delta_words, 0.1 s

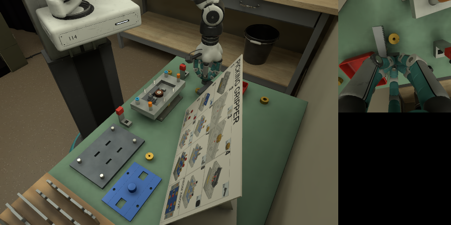R 136 575 730, 1 100 -2, 26 2 97, 7, tips 0 -9 145, 10 -3 145, 6 10 145, -9 10 146, -11 -4 146. Base. Camera 636, -1 73 68, 100 2 0

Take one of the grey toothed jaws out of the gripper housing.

R down 1 away 1 tipaway 0 open 14t498524482i467506473m482477478r523473471l531514472
